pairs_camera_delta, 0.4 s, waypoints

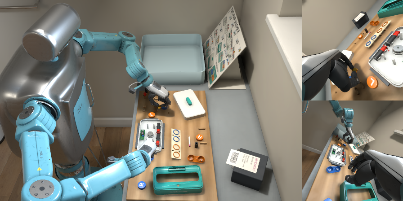R -13 217 1146, 6 54 84, 46 -76 46, 19, tips 15 29 124, 24 64 125, 7 64 125. L 43 28 1429, 5 72 69, -97 -12 19, 3, tips 18 -33 106, 18 -58 108, 7 -45 63. Base. Camera 1067, -5 -73 -68

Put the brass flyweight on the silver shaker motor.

R: position x=+0 y=+0 z=+0 grip=+1 thumb thumb_x=+0 thumb_y=+0 thumb_z=+0 index index_x=+0 index_y=-1 index_z=+0 middle middle_x=+0 middle_y=-1 middle_z=+0 | L: position x=-31 y=+69 z=-70 rotation rx=+1.8 ry=+30.5 rz=+28.9 grip=-3 thumb thumb_x=+1 thumb_y=-4 thumb_z=-2 index index_x=+1 index_y=+5 index_z=-2 middle middle_x=+0 middle_y=+0 middle_z=+0 | base forward=+0 left=+0 turn_left=+0.0
